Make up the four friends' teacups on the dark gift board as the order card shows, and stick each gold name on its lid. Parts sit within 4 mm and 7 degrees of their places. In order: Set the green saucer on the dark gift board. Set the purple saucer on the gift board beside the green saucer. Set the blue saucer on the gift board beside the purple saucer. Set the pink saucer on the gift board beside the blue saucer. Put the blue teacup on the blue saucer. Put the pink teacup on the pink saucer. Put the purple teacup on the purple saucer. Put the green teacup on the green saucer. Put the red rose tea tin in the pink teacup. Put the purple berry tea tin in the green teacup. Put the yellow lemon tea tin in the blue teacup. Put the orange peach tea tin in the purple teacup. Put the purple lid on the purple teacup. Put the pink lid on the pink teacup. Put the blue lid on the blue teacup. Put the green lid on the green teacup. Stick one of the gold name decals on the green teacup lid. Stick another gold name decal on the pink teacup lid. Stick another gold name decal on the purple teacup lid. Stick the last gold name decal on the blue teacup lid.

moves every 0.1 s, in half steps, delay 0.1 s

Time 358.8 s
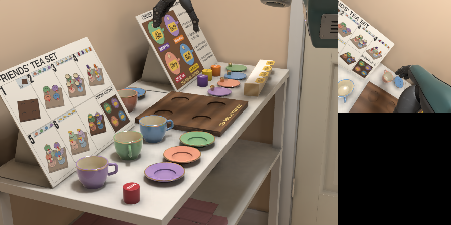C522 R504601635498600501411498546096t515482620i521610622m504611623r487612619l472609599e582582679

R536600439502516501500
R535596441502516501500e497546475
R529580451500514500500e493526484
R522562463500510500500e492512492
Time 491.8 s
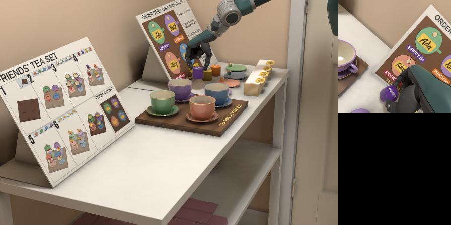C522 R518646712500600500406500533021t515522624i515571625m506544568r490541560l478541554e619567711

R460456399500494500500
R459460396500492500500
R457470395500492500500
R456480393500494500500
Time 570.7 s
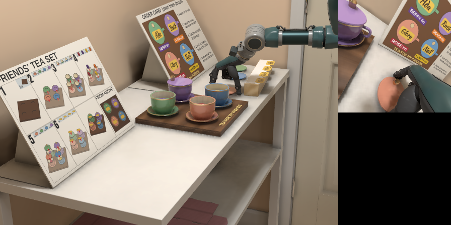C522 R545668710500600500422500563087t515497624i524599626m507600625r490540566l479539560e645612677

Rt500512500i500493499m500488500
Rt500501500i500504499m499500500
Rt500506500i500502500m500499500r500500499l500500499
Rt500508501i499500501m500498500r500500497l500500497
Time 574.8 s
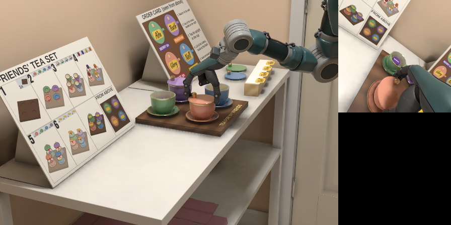C522 R521649637500600500415500552080t515501624i524596625m506596625r490542557l478541552e614629657

R501496498t500498500i500502500m500502500
R501494498t500498500i500503500m500503500
Rt500493500i500505500m500506500r500499501l500500501
Rt500492500r500500503
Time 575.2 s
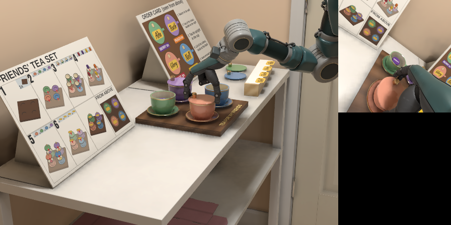C522 R521648637500600500415500553086t514499624i524600625m506599625r490542557l478541552e614629657

R501500498500498500500i500501500r500500504l501498503
Rr500499504l501497504
Rr500500503
Rr500500502l500500502
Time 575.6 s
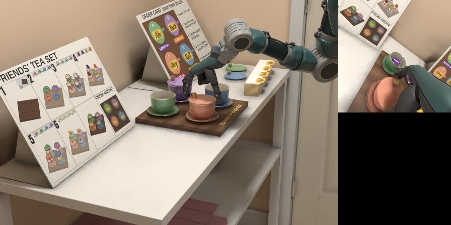C522 R521648638500600500414500552096t514491624i524603625m506603625r490541562l479538556e614629657

R502492496t501499500r500500502
R503478497l500500501
R504462506500502500500r500500502l500500502
R508452523500504500500r500499501
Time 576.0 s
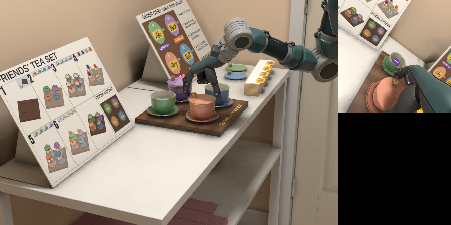C522 R521646638500600500414500552096t515491624i524603625m506603625r490541564l478538558e613629657

R517456548500506500500r500499501
R529476577500510500500r500499501l501501501e532482548
R537494598500512500500
R539504609502512501500
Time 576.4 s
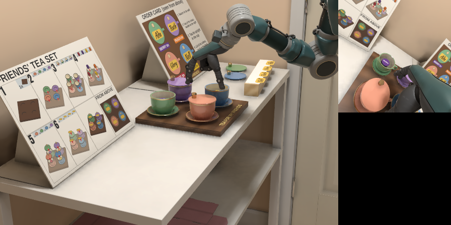C522 R525639649500600500417500556096t515490624i524603625m506603625r490540566l479539560e618626665

R539508609502512501500
R539512609500514500500
R539514609500514500500
R540514612502514501500
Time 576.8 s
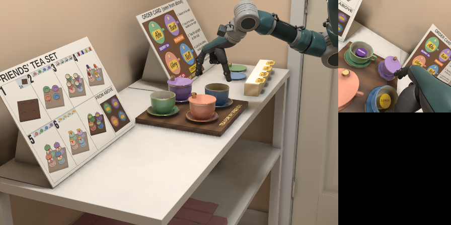C522 R533641672500600499423501564096t515490624i524603625m506603625r490540566l479539560e631620673

R540514612502514501500e557464530
R539514609502514501500e549464527
R539514609501514498500
R539514609501514498500
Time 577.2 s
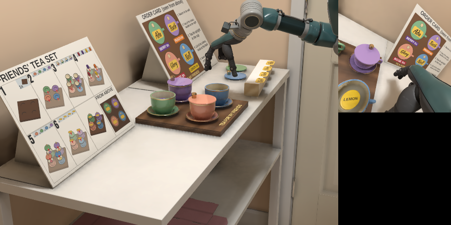C522 R542645697500600499430500571096t515490624i524603625m506603625r490540566l479539560e641613678

R538512611502514501500
R539512609502514501500
R539514609502514501500
R539514609502514501500
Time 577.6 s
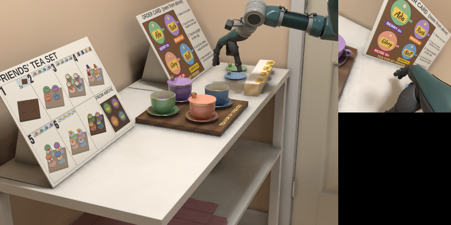C522 R549648720500600500437500578096t515490624i524603625m506603625r490540566l479539560e645609681

R539514609502514501500
R539512609500512500500e499478523
R536514606500512500500e494478526
R534516596502512501500e488482523
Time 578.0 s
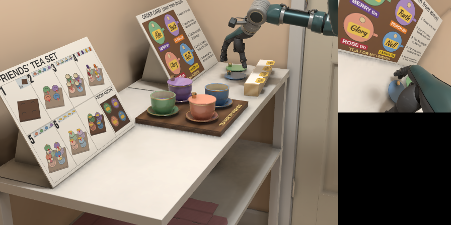C522 R556651740500600499443501582096t515490624i524603625m506603625r490540566l479539560e645605685

R527520572502510501500
R519522543503506499500
R509518519
hold
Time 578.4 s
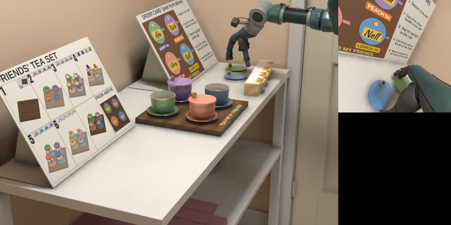C522 R561655753500600500448500586096t515490624i524603625m506603625r490540566l479539560e644604687

hold
hold
hold
R496510494500498500500
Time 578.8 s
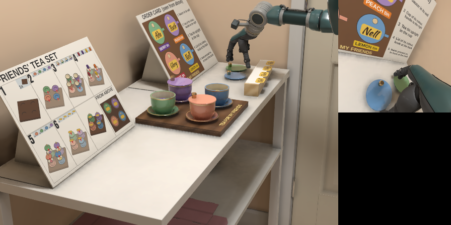C522 R561656754500600500448500586096t515490624i524603625m506603625r490540566l479539560e643604687

R490524492500496500500
R488542488500494500500
R486550488500494500500
R490546492
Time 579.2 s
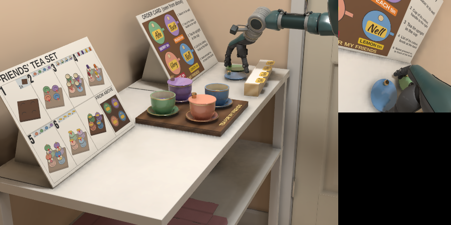C522 R558663752500600500445500584096t515490624i524603625m506603625r490540566l479539560e641607686

R498532495
R501514498
hold
hold
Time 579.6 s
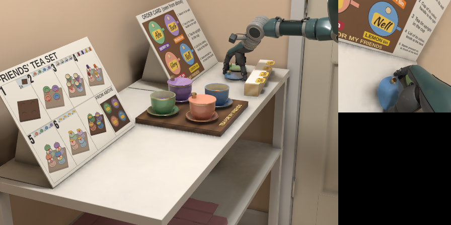C522 R558668752500600500445500584096t515490624i524603625m506603625r490540566l479539560e640608685

Rt500504500i500497500m500497500
Rt500510500i500491500m500491500
Rt500513500i500488500m500488500
Rt500512500i500489500m500488500
R502498496t500502500i499500500m501500500
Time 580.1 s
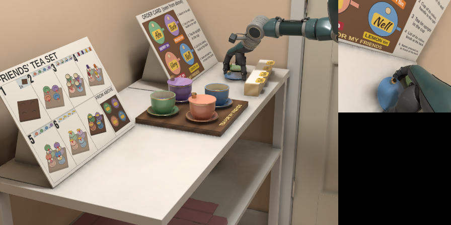C522 R558668752500600500445500584079t515499624i524593625m506594625r490540566l479539560e640608685

Rt500507501i499500500m500499500r500500499l500500499
Rt500509501i499498501r500500497l500500497
Rt500510501i500495501m500496500
Rm500495500r500500497l501500497
Rr500500497
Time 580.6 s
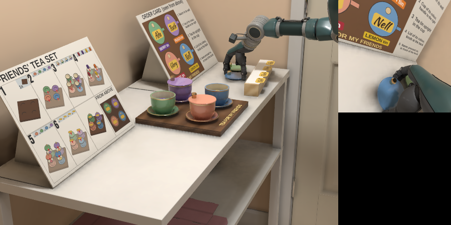C522 R558668752500600500445500584079t515501624i524594626m506595625r490540563l479539557e640608685

Rr500500497l500500498
Rr500500497l500500498
R502492496
R500482496r500501498l500501498
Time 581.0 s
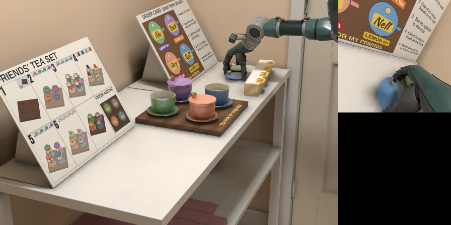C522 R558668752500600500445500584079t515501624i524594626m506595625r491540560l479539554e640608685

R495468481
R491458455
R485454427r499501499l500501499
R480460407
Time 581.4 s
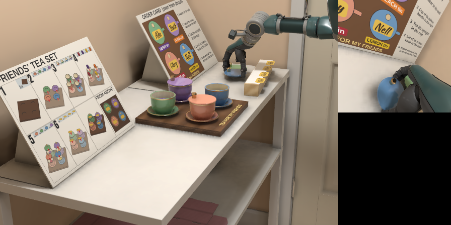C522 R556661744500600500445500584079t515501624i524594626m506595625r490541558l479541553e643608683

R476466397
R473470392
R473470393
R473470393e493518480
